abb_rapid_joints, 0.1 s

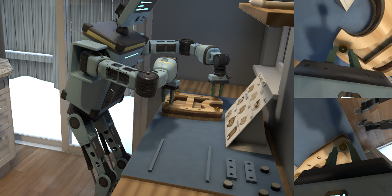R joints 103 16 -83 112 -95 97 -165, 374 -6 95, 0 1 -100, -99 16 0, 36. L joints 116 34 -98 74 95 -86 165, 596 244 96, 0 0 -100, -81 -58 0, 36. Torso joints 450. Base. Camera 844 -1481 638, -35 88 -33, 92 39 5
T_ROB_R: MoveAbsJ [103.5,15.8,-82.9,112.3,-95.1,97.1,-165.4], vmax, fine, tool0;
T_ROB_R: g_MoveTo 35.7;
T_ROB_L: MoveAbsJ [115.6,34.4,-98.0,74.1,94.9,-85.8,165.1], vmax, fine, tool0;
T_ROB_L: g_MoveTo 36.0;
Set_torso [450.3];
Set_base [0.0,0.0,0.0];

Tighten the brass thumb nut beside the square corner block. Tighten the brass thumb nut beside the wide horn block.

T_ROB_R: MoveAbsJ [102.3,16.0,-84.0,112.2,-96.7,96.1,-166.1], vmax, fine, tool0;
T_ROB_R: g_MoveTo 24.7;
T_ROB_L: MoveAbsJ [114.3,34.3,-98.1,74.1,94.1,-84.7,165.1], vmax, fine, tool0;
T_ROB_L: g_MoveTo 24.0;
